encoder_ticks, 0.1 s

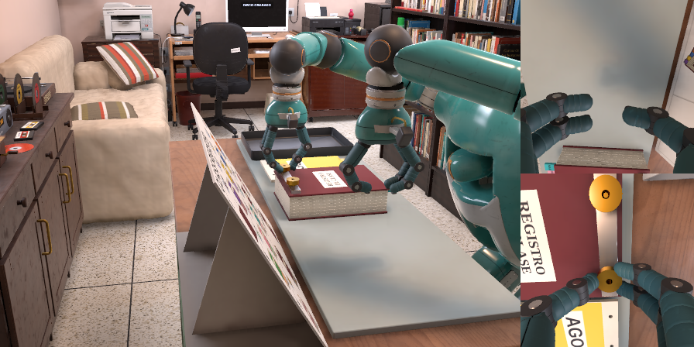R joints 133 49 -84 79 108 -93 64, 567 -72 94, 0 0 -100, 100 -9 0, 14, tips 0 -16 144, 12 15 145, -12 16 146. L joints 129 78 -76 97 -70 103 45, 510 248 147, -1 0 -100, 100 -9 -1, 27, tips 0 23 129, 12 -21 130, -12 -21 130. Torso joints 359. Base. Camera 932 1011 488, -26 -90 -34, -96 27 0
3557,2602,1088,2948,3279,994,2775,14,0,-16,144,12,15,145,-12,16,146,3521,2933,1187,3151,1254,3216,2564,27,0,23,129,12,-21,130,-12,-21,130,359,0,0,2048

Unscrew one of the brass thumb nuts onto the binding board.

3546,2606,1109,2948,3266,981,2462,0,0,7,133,12,-3,138,-12,-2,139,3523,2933,1187,3150,1255,3218,2564,28,0,23,129,12,-22,131,-12,-22,131,358,0,0,2048
